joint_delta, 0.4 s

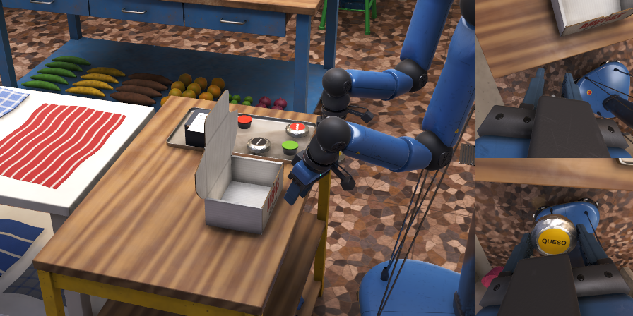R joints -43 10 101 0 -111 43, 380 63 125, 0 0 -100, 0 -100 0, 73. L joints 31 9 111 25 -110 -60, 485 355 194, 33 -27 -91, -64 -77 0, 32. Torso joints 736. Base. Camera 537 1783 1184, 5 -85 -53, -100 -5 -1

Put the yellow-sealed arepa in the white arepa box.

R500501498500500500498 L500501497500500500500 B561550452
